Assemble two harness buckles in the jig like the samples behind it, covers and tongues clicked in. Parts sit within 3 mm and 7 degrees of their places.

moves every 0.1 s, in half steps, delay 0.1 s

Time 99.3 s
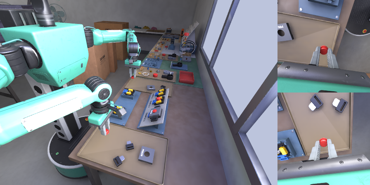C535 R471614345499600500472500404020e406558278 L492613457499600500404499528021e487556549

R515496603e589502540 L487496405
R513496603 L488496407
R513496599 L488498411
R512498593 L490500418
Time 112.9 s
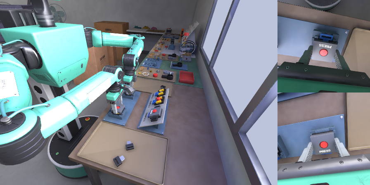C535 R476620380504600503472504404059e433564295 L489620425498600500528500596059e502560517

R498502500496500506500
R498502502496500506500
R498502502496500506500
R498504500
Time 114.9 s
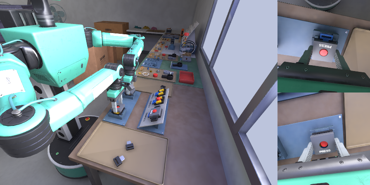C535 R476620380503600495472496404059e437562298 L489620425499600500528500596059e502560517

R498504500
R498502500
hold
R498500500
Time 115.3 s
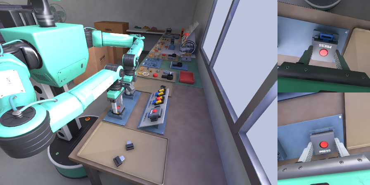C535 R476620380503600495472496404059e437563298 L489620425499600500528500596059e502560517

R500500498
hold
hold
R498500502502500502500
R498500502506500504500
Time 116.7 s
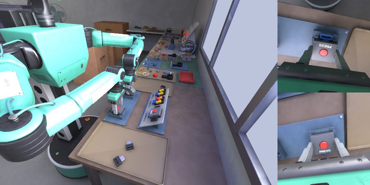C535 R476621380500600500472500404059e435564296 L489621425499600500528500596059e502560517

R498516500 L498516502
R498520500e500508502 L498522502
R498524500e500508502 L498526502
R498526500e498508498 L498526502
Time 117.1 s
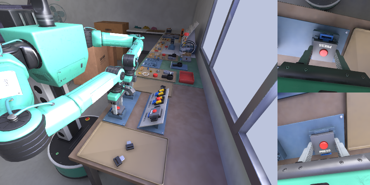C535 R476622380500600500472500404059e435564296 L489621425499600500528500596059e502561517

R498524500 L498524502
R498514500 L498514502
R498502500 L498502502
R498496500 L498496502
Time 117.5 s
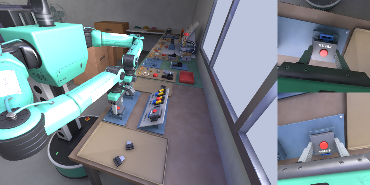C535 R476622380500600500472500404059e435564296 L489621425499600500528500596059e502561517

R498490500 L498490502
hold
hold
hold
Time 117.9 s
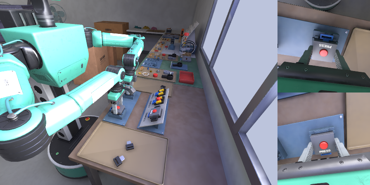C535 R476621380499600500472500404059e435563296 L489620425499600500528500596059e502560517

hold
R498502500 L498500502
R498504500 L498504502
R498506500 L498506502
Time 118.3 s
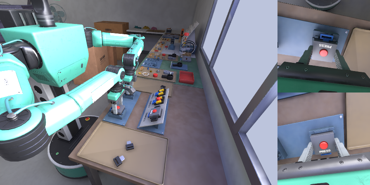C535 R476621380500600500472500404059e435563296 L489620425499600500528500596059e502560517

R498504500500500500510 L498506502500500500510
R498502500500500500506 L498502502500500500506
hold
hold
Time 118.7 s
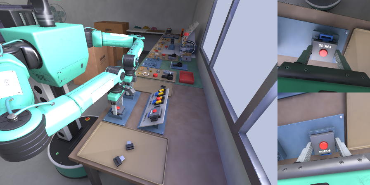C535 R476622380500600500472500404065e435564296 L489621425498600500528500596065e502561517

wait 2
R498488502 L498486500
R498476500 L502470500500498500500
R502462494500506500500 L517456509500492500500
R505456482500512500500 L537454519500482500500
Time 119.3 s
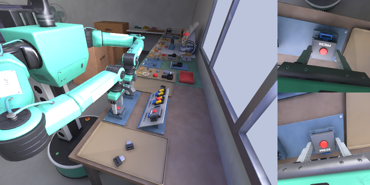C535 R476619380499600500472500404065e435562296 L490617425498600500527500596065e502558518

R515464457500522500500 L564470534500468500500e490480535
R523482430500534500483 L585490544500456500483e487486541
R528496418500544500500 L596502547500448500500
R530504414500550500500 L598506547500444498500
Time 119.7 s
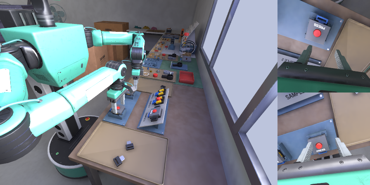C535 R480613369499600500453500412051e428559290 L505612433498600500501500600055e499555526

R530506414500554500500 L598508549500440498500
R528506414500556498500 L596506549500438498500
R528508414500554498500 L596506549500438500500
R530508416500552500500 L596506547500440500500
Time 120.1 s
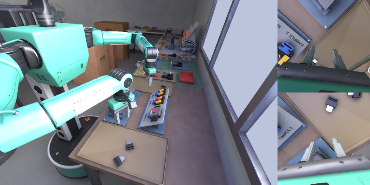C535 R487615350500600501422500437048e419560284 L526614444498600499457500590048e497556532

R530510418498548500500 L596508547502446498500e500498500
R527516422498542500500 L593510546502452498500
R520526436500532500500 L581518540500460498500
R513532455500522500500e496504498 L562528532500472498500
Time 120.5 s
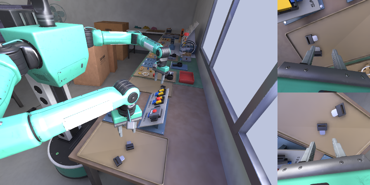C535 R494618333499600501406499467048e415561282 L547616453498600499426499567048e497557532

R506530477498512498500e502506502 L536532522500484498500
R503520492 L515528509
R500512498 L502516504
R498502500500500500500 L498504500
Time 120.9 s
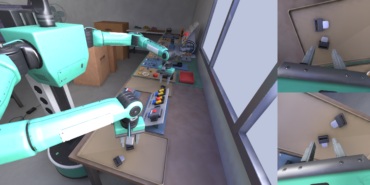C535 R496624328500600500403500474048e415562282 L554623457499600499419500559048e497559531

hold
hold
R500512502 L498512498500498500500
R500524502500498500500 L498524498
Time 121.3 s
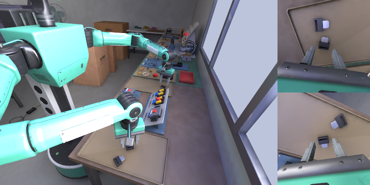C535 R496625328500600500403500474048e415563282 L554624457499600499419500559048e497560531

R500528500 L498528500
R498522500 L498522500
R498514500 L496514500
R498506500 L496506500
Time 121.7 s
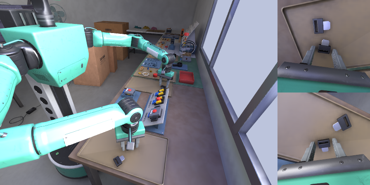C535 R496630328499600500404499473048e415565283 L554629457499600499419500558048e497562530

L498502502
R498500500
hold
R498498500500500500460 L498496500500500500460
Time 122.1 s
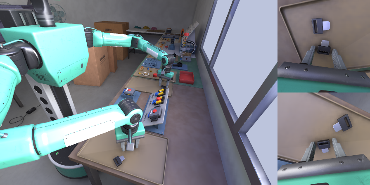C535 R496631328499600500404499473048e415565283 L554630457499600499419500558048e497563530

R498498500500500500460 L498496500500500500460
R498498500500500500460 L498498500500500500464
hold
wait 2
R498482502500498500500 L498488500
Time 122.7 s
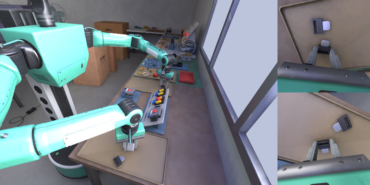C535 R496631328499600500404499473033e415565283 L553630457499600499419500558033e497563530

R498464502500494500500 L498476500
R497440510500474498500 L496462500500498500500
R494428523500452500500 L488454499500496500500e502478502
R488436551500432500500 L467456492500494500500e499478508
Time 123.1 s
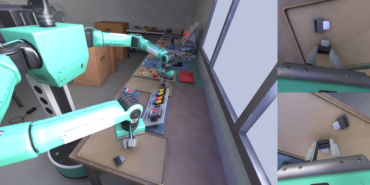C535 R496622330500600500408500461033e416561282 L553624457499600499418500558033e497559531

R483454575500416500500 L445464486500492500500e497484510
R482474585500408500500 L427478483500488500500
R480490586500408502500 L421488481500488500500
R482498581500408502500 L418496480500486502500
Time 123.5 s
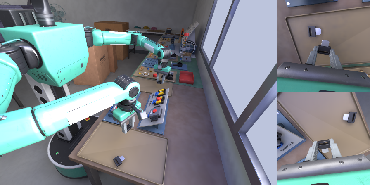C535 R492614347499600500456500410033e422558286 L539618453500600499414500551033e495557535

R483498579502408500500 L418496480500486502500
R481498577502408500500e540498527 L418496480500486500500
R481496577500408500500e542494529 L416496480500486500500e498500504
R481496579500408500500e544496533 L416496480500486502500e500500502
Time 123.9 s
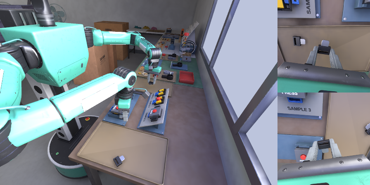C535 R488614362499600500514500401033e430558291 L524618449500600499410500543033e494558537

R482496581500408500500 L418496480498486502500e502500496
R480498586500408500500 L418498480500486502500
R478498592502408500500 L418498480500488500500
R479504596502416500500 L425502481500490500500
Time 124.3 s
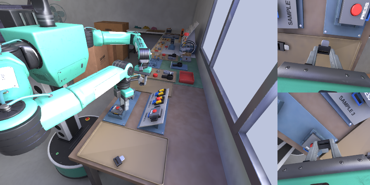C535 R484613380500600500574500433033e440558300 L506617445499600499406499533033e494558537

R478512594500428500500 L437506484500492502500
R484530565500454500500 L455514487500496502500
R492544531500478500500 L471520492
R496540504 L486518495
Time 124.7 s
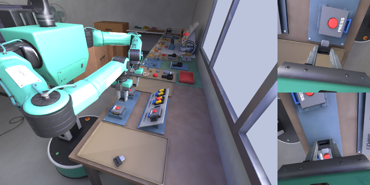C535 R481618396500600500596500471033e448561309 L495620442499600499404499528033e495561534

R498526498 L494512498
R498512498 L498506500
L498502500
hold
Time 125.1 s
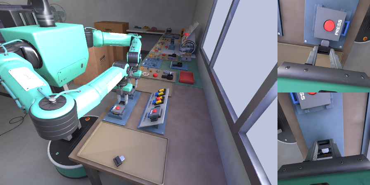C535 R481623397500600500596500472033e448563310 L494622442499600499404499528033e495562534

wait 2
R498498500
hold
L498496498
hold
L498498498
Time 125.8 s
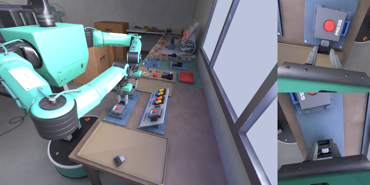C535 R481623397500600500596500472033e448563310 L494622441499600499404499528033e495562534

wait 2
R498500496 L498500496
R497500492500502500500 L496500494
R495500490 L495498492
R495498490 L495498492
